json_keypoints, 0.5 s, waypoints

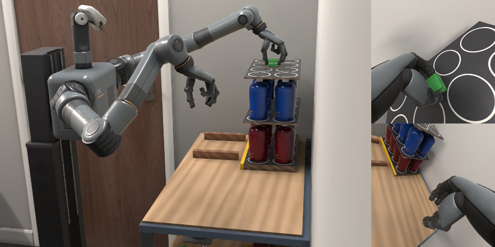R 519 -151 382, 0 0 -100, 82 57 0, 41, tips 17 18 124, 26 75 125, 6 75 125, -13 40 67. L 730 398 423, 0 -1 -100, -100 1 0, 35, tips 17 -20 124, 26 -71 125, 6 -71 125, -14 -43 56. Base. Camera 820 -1733 803, -21 93 -29, 98 21 -3
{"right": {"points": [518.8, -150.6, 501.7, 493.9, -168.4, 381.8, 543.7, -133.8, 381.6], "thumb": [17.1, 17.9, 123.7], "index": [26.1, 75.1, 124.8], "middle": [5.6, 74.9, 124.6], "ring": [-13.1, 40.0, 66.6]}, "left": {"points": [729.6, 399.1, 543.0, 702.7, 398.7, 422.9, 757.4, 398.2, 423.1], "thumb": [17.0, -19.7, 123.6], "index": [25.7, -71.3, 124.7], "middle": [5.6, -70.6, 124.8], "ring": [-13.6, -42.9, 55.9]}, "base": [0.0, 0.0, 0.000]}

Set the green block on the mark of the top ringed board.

{"right": {"points": [519.6, -150.9, 501.2, 494.6, -168.8, 381.2, 544.7, -134.0, 381.1], "thumb": [16.9, 17.8, 123.6], "index": [26.2, 75.1, 124.8], "middle": [5.6, 74.7, 124.5], "ring": [-13.3, 39.9, 66.0]}, "left": {"points": [731.2, 399.0, 540.3, 711.6, 398.5, 420.2, 751.2, 398.2, 420.3], "thumb": [18.7, -35.8, 120.5], "index": [24.7, -64.1, 123.6], "middle": [5.6, -62.0, 122.6], "ring": [-13.4, -42.4, 56.3]}}
